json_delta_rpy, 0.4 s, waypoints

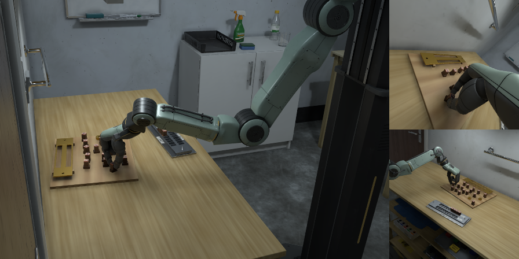R 702 -149 45, 3 -5 -100, 54 -84 6, 3, tips 19 40 149, 21 72 151, 8 52 89, -13 48 79. Base. Camera 795 1110 774, -26 -86 -43, -96 26 4

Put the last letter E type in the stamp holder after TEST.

{"arm": {"position": {"x": 0.0, "y": 0.0, "z": 2.4}, "rotation": {"roll": 0.0, "pitch": 0.0, "yaw": 0.1}, "grip": 0.00, "thumb": {"thumb_x": 0.9, "thumb_y": 7.0, "thumb_z": -2.8}, "index": {"index_x": 1.2, "index_y": -7.7, "index_z": -2.9}, "middle": {"middle_x": 1.0, "middle_y": 0.0, "middle_z": -4.0}, "ring": {"ring_x": 0.0, "ring_y": 0.0, "ring_z": -4.0}}}
